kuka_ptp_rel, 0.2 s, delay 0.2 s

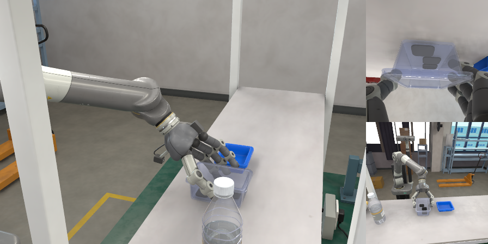R joints -27 15 13 91 -58 52 -41, 673 324 1209, 71 0 -71, -1 100 0, 100, tips 0 -67 176, 30 52 178, 0 56 178, -30 61 178. Torso joints 726. Camera 873 -508 1720, -31 87 -38, 94 33 -1

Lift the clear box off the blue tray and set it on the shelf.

GRIP(108.4)
SET_thumb({thumb_x 0.0, thumb_y -5.7, thumb_z -0.2})
SET_index({index_x 0.0, index_y 5.2, index_z 0.0})
SET_middle({middle_x 0.0, middle_y 5.2, middle_z 0.0})
SET_ring({ring_x 0.0, ring_y 5.8, ring_z -0.1})
